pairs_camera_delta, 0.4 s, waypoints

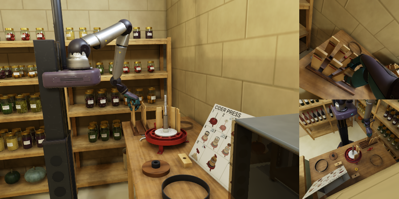R -115 66 1518, 3 98 20, 98 -7 18, 12, tips 15 33 124, 24 60 125, 7 60 125, -10 40 64, -22 39 58. Base. Camera 515, -3 -98 -20

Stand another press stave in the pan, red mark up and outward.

position x=+9 y=-59 z=-37 rotation rx=+0.0 ry=+0.6 rz=+0.1 grip=-12 thumb thumb_x=+0 thumb_y=+3 thumb_z=+0 index index_x=+0 index_y=-1 index_z=+0 middle middle_x=+0 middle_y=-1 middle_z=+0 ring ring_x=-1 ring_y=+0 ring_z=-1 little little_x=+0 little_y=+0 little_z=-1 | base forward=+0 left=-1 turn_left=+0.0
